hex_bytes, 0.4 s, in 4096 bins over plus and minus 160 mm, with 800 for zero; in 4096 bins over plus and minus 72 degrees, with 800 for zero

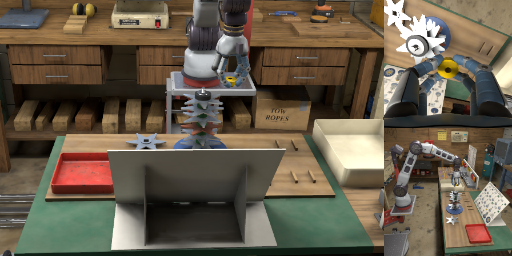R 136 572 1410, 0 100 0, 92 0 40, 16, tips 20 -15 145, 18 17 145, -18 16 145, -18 -15 145. Base. Camera 844, 1 47 89, 100 -3 0

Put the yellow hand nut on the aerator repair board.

718A53AA17FA7FDB89FD78008008008008007F38007F3800800800800800800800
